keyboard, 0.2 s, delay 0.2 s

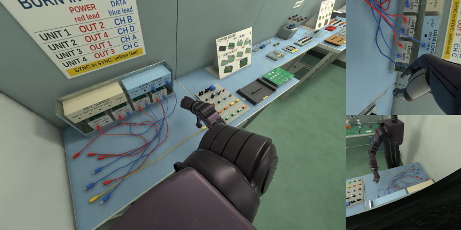R 86 527 443, 26 67 70, -94 -1 35, 15, tips 13 20 105, 13 59 106, 5 37 62, -8 33 56, -18 33 50. Base. Head -45 55. Camera 1525, 0 82 57, 100 0 0

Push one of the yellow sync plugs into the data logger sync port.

> d21 f18 s23 e8
